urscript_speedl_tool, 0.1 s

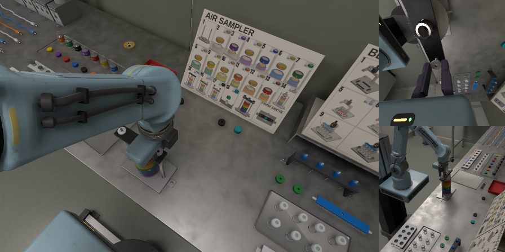R -53 444 211, 0 100 0, 54 0 84, 21. Base. Camera 664, 3 86 52, 100 -4 0

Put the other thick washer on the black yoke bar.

speedl(in_tool([0.000, 0.001, 0.044, 0.00, 0.00, 0.00]), a=5)
rq_move(198)
set_base([0.000, 0.000, 0.00])
